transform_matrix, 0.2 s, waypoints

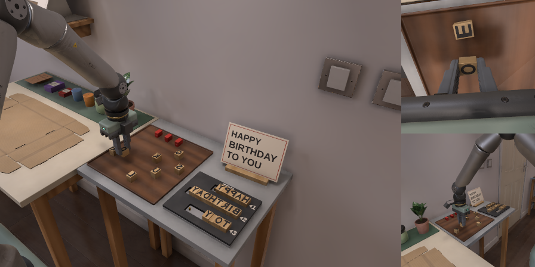R 527 179 46, 1 0 -100, 100 -3 1, 25. Base. Camera 15 -483 645, 68 48 -56, 58 -81 2
matrix: 0.026 1.000 0.006 0.527 1.000 -0.026 -0.001 0.179 -0.001 0.006 -1.000 0.046; gripper: 0.025
base: 0.000 0.000 0.000

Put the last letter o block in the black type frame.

matrix: 0.026 1.000 0.004 0.522 1.000 -0.026 -0.001 0.151 -0.001 0.004 -1.000 0.067; gripper: 0.000
